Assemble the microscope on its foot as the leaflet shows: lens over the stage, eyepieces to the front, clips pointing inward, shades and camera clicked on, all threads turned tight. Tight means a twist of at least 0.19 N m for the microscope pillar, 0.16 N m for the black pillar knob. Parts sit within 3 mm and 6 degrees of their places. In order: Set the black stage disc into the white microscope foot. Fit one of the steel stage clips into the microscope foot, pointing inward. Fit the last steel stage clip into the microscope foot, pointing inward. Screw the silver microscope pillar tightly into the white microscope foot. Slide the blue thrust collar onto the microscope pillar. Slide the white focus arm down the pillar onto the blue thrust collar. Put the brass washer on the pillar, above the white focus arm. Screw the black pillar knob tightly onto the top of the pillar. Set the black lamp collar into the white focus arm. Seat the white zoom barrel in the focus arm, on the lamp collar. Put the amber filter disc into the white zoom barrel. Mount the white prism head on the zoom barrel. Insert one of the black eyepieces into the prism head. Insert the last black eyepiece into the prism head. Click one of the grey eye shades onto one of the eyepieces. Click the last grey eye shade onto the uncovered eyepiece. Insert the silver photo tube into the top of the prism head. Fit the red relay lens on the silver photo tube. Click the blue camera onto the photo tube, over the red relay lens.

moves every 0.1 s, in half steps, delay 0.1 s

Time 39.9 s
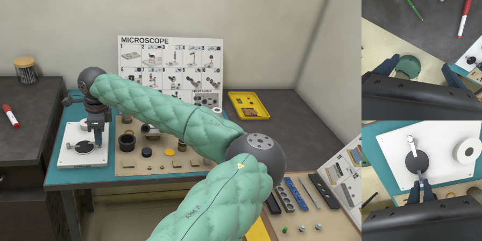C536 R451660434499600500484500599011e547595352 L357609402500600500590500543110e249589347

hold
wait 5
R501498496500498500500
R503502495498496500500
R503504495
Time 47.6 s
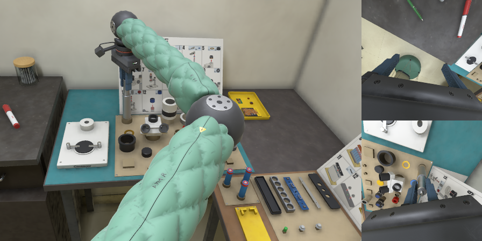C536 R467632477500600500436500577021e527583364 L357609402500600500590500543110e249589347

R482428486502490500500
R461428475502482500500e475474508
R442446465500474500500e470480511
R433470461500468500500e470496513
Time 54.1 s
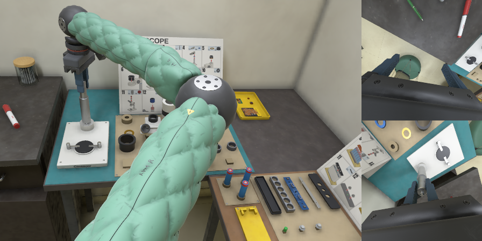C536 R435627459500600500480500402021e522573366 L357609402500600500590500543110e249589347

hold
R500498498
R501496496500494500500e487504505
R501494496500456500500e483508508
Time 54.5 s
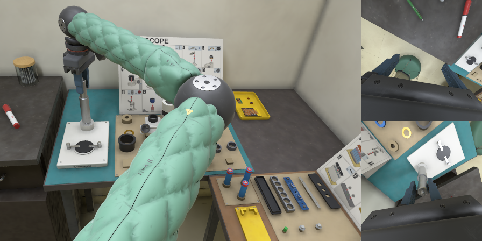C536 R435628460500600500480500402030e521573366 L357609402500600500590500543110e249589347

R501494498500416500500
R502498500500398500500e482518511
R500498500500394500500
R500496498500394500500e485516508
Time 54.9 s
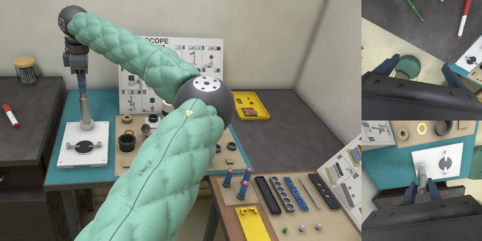C536 R435627460500600500543500410030e521574366 L357609402500600500590500543110e249589347

R499498496500396500500
R499496496500396502500e485512508
R501498498500396500500
R501496498500394500500
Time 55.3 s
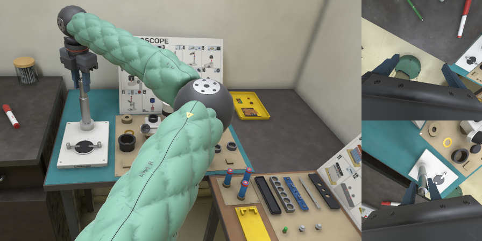C536 R434627459500600500591500458030e521575366 L357609402500600500590500543110e249589347

R499498496500394500500e482514511
R501500496500396500500
R501496496500394500500
R501498496500396500500e485514508
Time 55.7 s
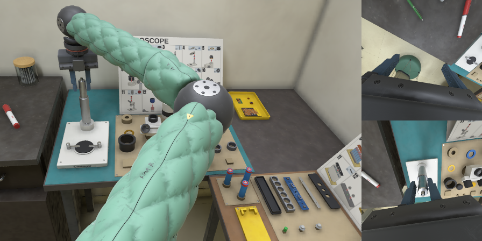C536 R434627459500600500589500546030e521578366 L357609402500600500590500543110e249589347

R501496496500396500500
R503496495500394500500e487514507
R503496495500394500500
R503496497500396500500e485514508
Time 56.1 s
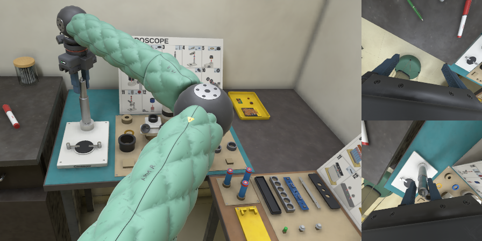C536 R434627459500600500537500593030e521578366 L357609402500600500590500543110e249589347

R503498497500394500500
R503498497500394500500e485512508
R503498497500396500500
R503496497500398502500e489508505
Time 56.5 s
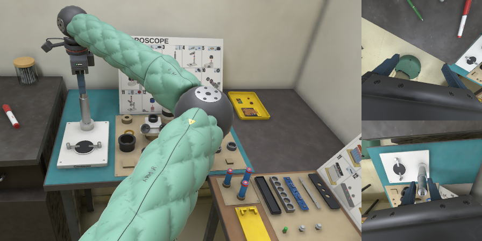C536 R434627459500600500450500587030e522580366 L357609402500600500590500543110e249589347

R503498497500396502500
R503496497502396500500
R503496497502396500500e487512507
R504496499500394500500
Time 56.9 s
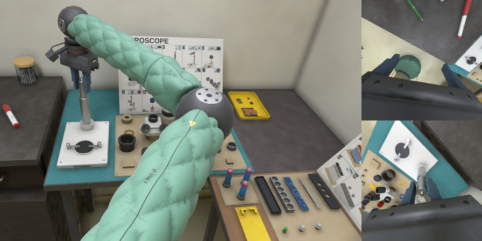C536 R435627459500600500403500524030e522581366 L357609402500600500590500543110e249589347

R504496499500404500500e483506508
R501498498500440500500
R501496498500478500500
hold
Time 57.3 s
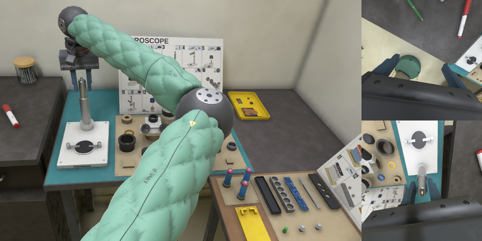C536 R435627459500600500405500468030e522581366 L357609402500600500590500543110e249589347

R501498498500500500470
hold
R501496498
hold
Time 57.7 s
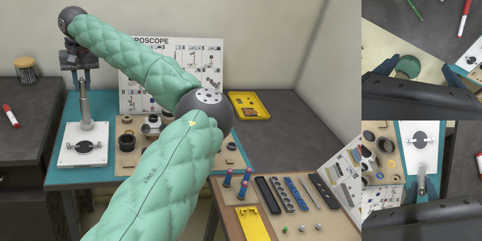C536 R435627459500600500405500467022e522581366 L357609402500600500590500543110e249589347

R501496498500508500500
R501496498500546500500
R501496496500586500500
R501496496500602500500e487502505
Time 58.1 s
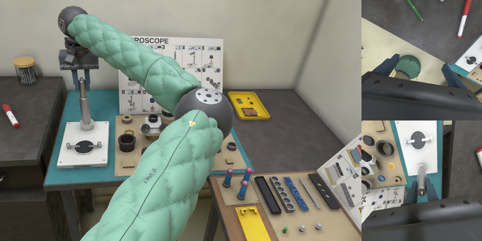C536 R435627459500600500400500492021e522581366 L357609402500600500590500543110e249589347

R501496496500604500500
R501496496500606500500
R501496496500604500500e483504508
R499496496500606500500
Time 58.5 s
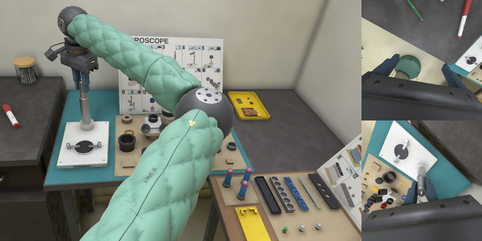C536 R434627459500600500424500565021e522580366 L357609402500600500590500543110e249589347

R499496496500604500500e482502509
R499496496500604500500
R499496496500604500500e482504509
R499496496500604500500
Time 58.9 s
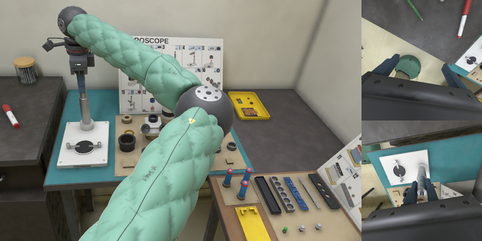C536 R434627459500600500495500600021e522579366 L357609402500600500590500543110e249589347

R499496496500606500500e482502509
R499496496500604500500
R499496496500606500500e482502509
R499496496500604500500
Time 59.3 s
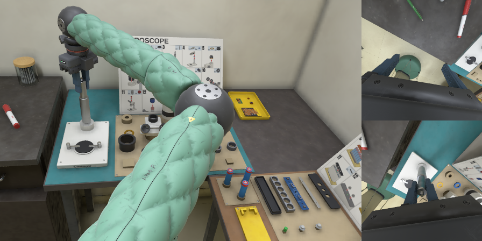C536 R434628459500600500561500579021e522578366 L357609402500600500590500543110e249589347

R499496496500606500500e482502509
R499496496500604500500
R500496498500606500500e483500506
R500496498500604500500
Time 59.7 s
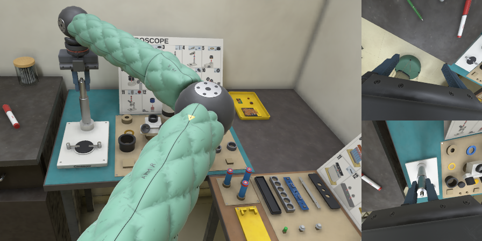C536 R435628460500600500600500501021e521576366 L357609402500600500590500543110e249589347

R500496498500606500500e480498509
R500496498500606500500
R500496498500606500500
R500496498500606500500e485502506
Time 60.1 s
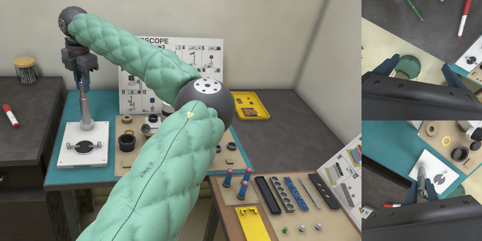C536 R435628460500600500570500429021e521575366 L357609401500600500590500543110e249589347

R500496498500604500500
R500496498500604500500e485502506
R501496498500598500500
R500496498500560500500
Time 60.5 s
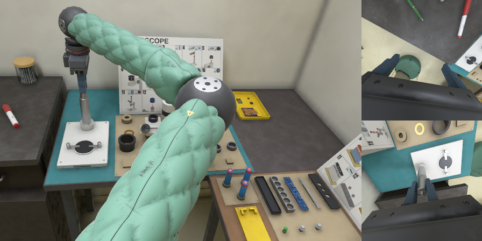C536 R435628459500600500498500400021e521574366 L357609401500600500590500543110e249589347

hold
hold
hold
R500496500500500500510
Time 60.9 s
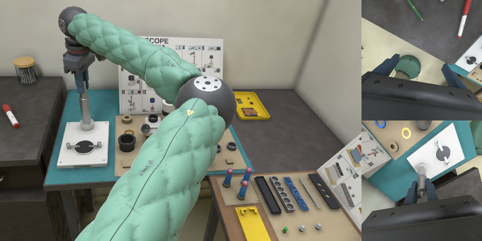C536 R435628459500600500480500402021e521574366 L357609402500600500590500543110e249589347

R500496500500500500509
hold
hold
R503496495500476500500e487502505
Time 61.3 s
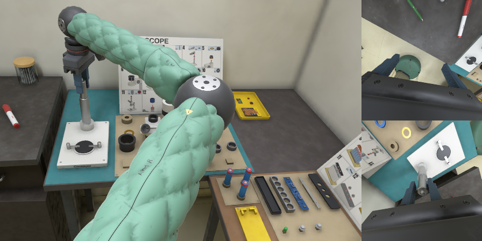C536 R435628460500600500480500402030e521574366 L357609402500600500590500543110e249589347

R501496496500432500500
R500496498500404502500
R500498500500396500500e485520508
R502498500500394500500
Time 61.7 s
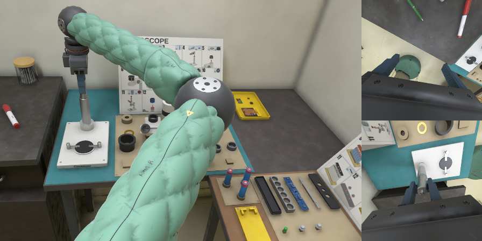C536 R435628460500600500542500409030e521575366 L357609402500600500590500543110e249589347

R500496498500392500500e483512508
R501498496500396500500
R499496496500396500500
R500498498500394500500e482518511
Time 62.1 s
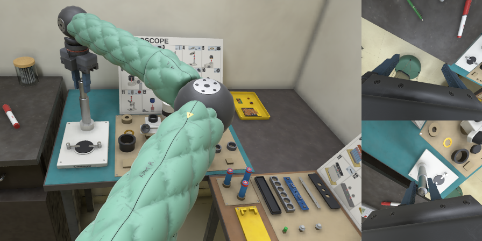C536 R434627460500600500595500468030e521576366 L357609402500600500590500543110e249589347

R501498498500394500500
R501496496500396500500e485512508
R501498496500394500500
R501494496500394500500e485514508
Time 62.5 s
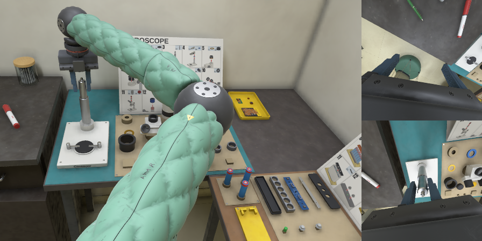C536 R434628459500600500593500537030e521577366 L357609402500600500590500543110e249589347

R501496496500398500500
R501498496500394500500e483508508
R503500495500394500500
R503496497500396500500
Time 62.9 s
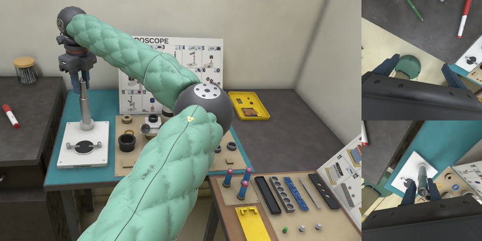C536 R434628459500600500537500593030e521578366 L357609402500600500590500543110e249589347

R503496497500396500500e485514508
R503498495500396500500
R503496495500396500500e485510508
R503498497500394500500
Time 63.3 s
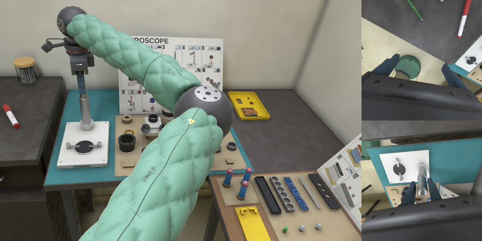C536 R434628459500600500451501587030e522580366 L357609402500600500590500543110e249589347

R504496499500392502500e487514507
R503498497500394502500
R503496497502396500500e489508505
R504498499502394500500
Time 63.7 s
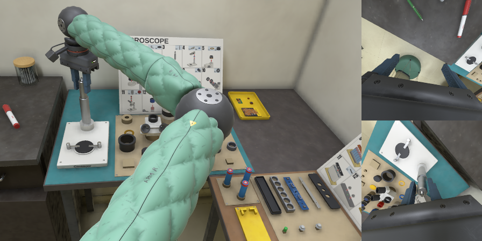C536 R435628459500600500403500525030e522581366 L357609402500600500590500543110e249589347

R504494499500394500500e483508508
R502496500500420500500
R501496498500464500500
hold
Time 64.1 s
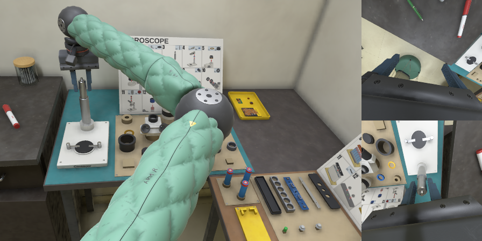C536 R435628459500600500405500468030e522581366 L357609402500600500590500543110e249589347

hold
R501496498500500500470
hold
hold
hold
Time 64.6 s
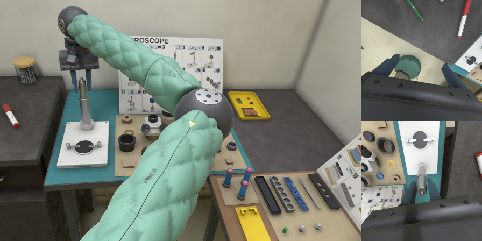C536 R435627459500600500405500468022e522581366 L357609402500600500590500543110e249589347

hold
hold
R501498498500524502500
R501498498500566502500
R501498496500594500500e487504505
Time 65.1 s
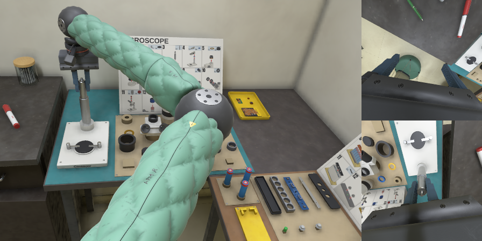C536 R435628459500600500400500491022e522581366 L357609402500600500590500543110e249589347

R501498496500604500500
R499498496500606500500e485500506
R499498496502608500500
R499498496502604500500
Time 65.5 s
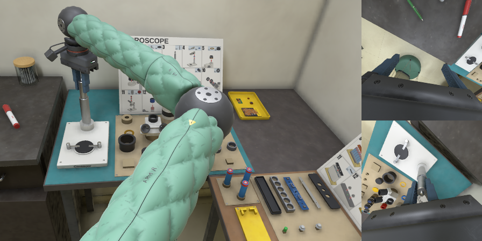C536 R434628459500600500425500566022e522580366 L357609402500600500590500543110e249589347

R499498496500604500500e483506508
R499498496500606500500
R499498496500606500500e482500509
R499498496500606500500
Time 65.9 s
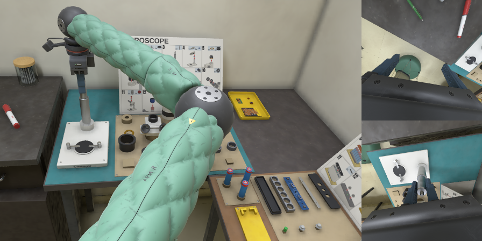C536 R434628459500600500494500600022e522579366 L357609402500600500590500543110e249589347

R499498496500606500500
R499498496500604500500e483506508
R499498496500604500500
R499498496500606500500e482500509
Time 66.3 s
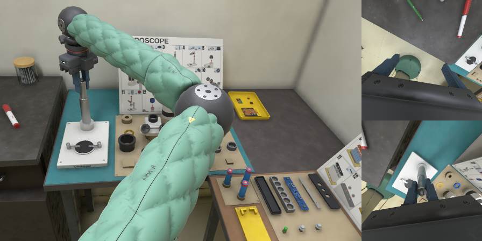C536 R434628459500600500561500579022e522578366 L357609402500600500590500543110e249589347

R499498496500604500500
R500498498500606500500
R500498498500606500500e482504509
R500498498500604500500
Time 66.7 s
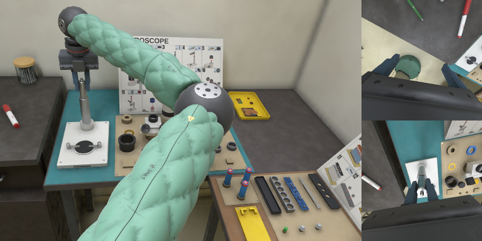C536 R435628460500600500599500511022e521578366 L357609402500600500590500543110e249589347

R500498498500604500500e482502509
R500498498500606500500
R500498498500606500500e483498506
R500498498500608500500
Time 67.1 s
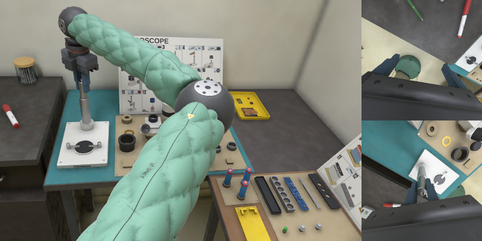C536 R435628460500600500577500436022e521576366 L357609401500600500590500543110e249589347

R500498498500604500500e482500509
R500498498500602500500
R500498498500606500500
R500498498500582500500e485502506
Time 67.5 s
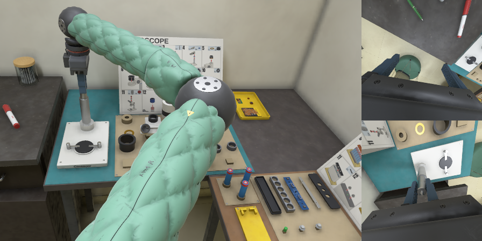C536 R435628459500600500507500400022e521574366 L357609401500600500590500543110e249589347

R500498498500536500500
hold
hold
R500498500500500500510
R500498500500500500508
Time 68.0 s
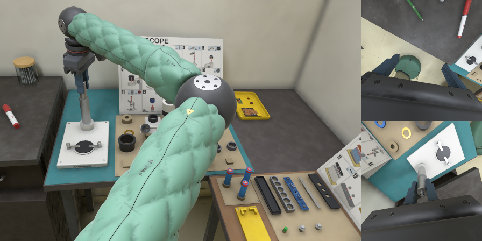C536 R435628459500600500480500402022e521573366 L357609402500600500590500543110e249589347

hold
hold
R501496496500492500500
R501494496500454500500
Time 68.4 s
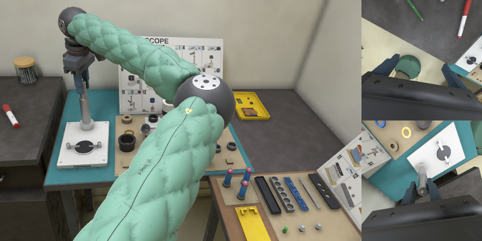C536 R435628460500600500481500402030e521573366 L357609402500600500590500543110e249589347

R501496498500416502500e484514510
R501498498500400502500
R501496498500396500500
R500498498500394500500e482518511
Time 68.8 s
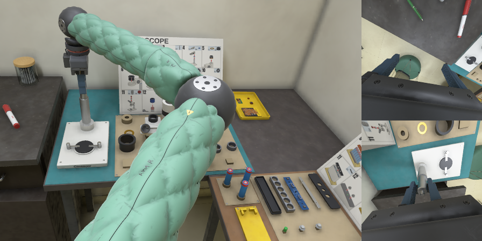C536 R435628460500600500533500405030e521574366 L357609402500600500590500543110e249589347

R500498498500394500500
R500496498500394500500e483514508
R501498498500396500500
R501496498500396500500
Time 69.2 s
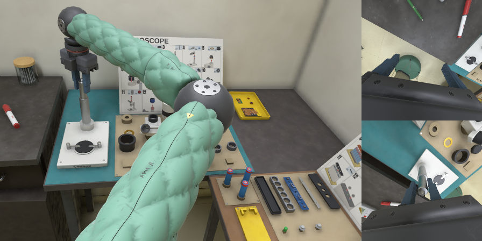C536 R434628460500600500591500459030e521576366 L357609402500600500590500543110e249589347

R501498496500396500500e485516508
R499496496500396500500
R499496496500394500500e485508506
R501498496500394500500
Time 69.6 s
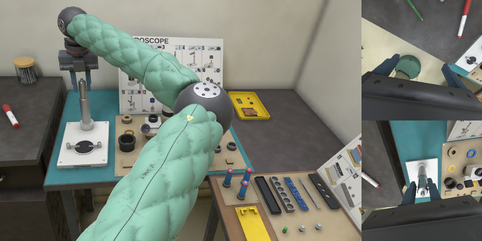C536 R434628459500600500589500545030e521578366 L357609402500600500590500543110e249589347

R503496495502392500500
R503496495500394500500e487516507
R503498495500396500500
R501498498500396500500e483508508
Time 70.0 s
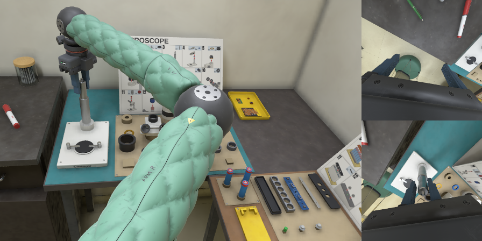C536 R434628459500600500528500596030e522579366 L357609402500600500590500543110e249589347

R503498497500396500500
R503494497500394500500
R503498495500396500500e485510508
R503498497500394500500
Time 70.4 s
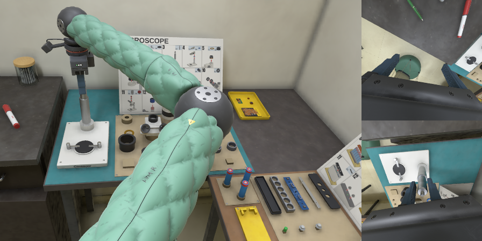C536 R434628459500600500460500591030e522580366 L357609402500600500590500543110e249589347

R503496497500396500500
R503498497500396502500e487510507
R504498499500398502500
R504496499500396500500
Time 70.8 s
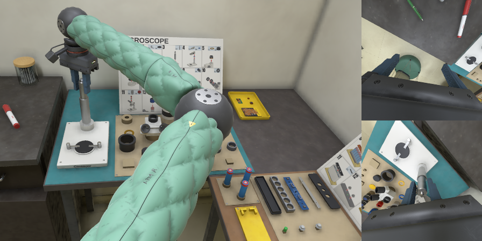C536 R435628459500600500403500524030e522581366 L357609402500600500590500543110e249589347

R503498497500402500500e485514508
R501496498502440500500
hold
R501496498500496500500
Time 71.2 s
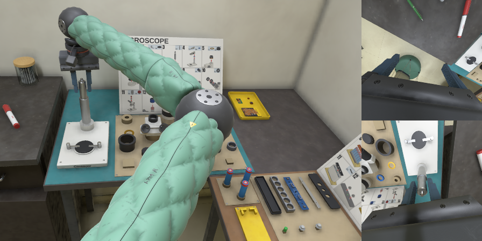C536 R435628459500600500405500469030e522581366 L357609402500600500590500543110e249589347

R504496499500500500470
hold
hold
hold
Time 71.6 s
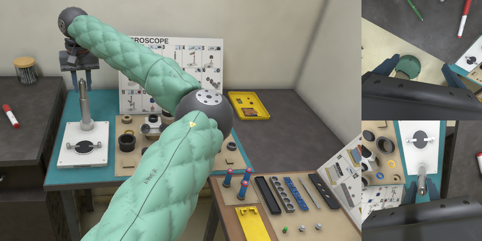C536 R435628459500600500405500468022e522581366 L357609402500600500590500543110e249589347

R501496498500508500500
R501496498500544500500
R501496496500584502500e485504508
R501496496500604502500
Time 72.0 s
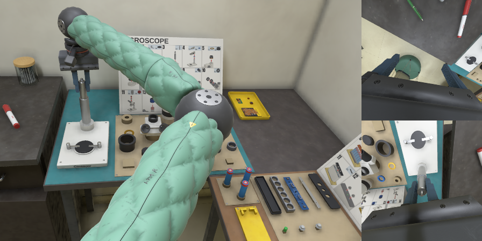C536 R435628459500600500402500482021e522582366 L357609402500600500590500543110e249589347

R501498496500606500500e483504508
R499496496500606500500
R499496496500606500500e482504509
R499496496500608500500
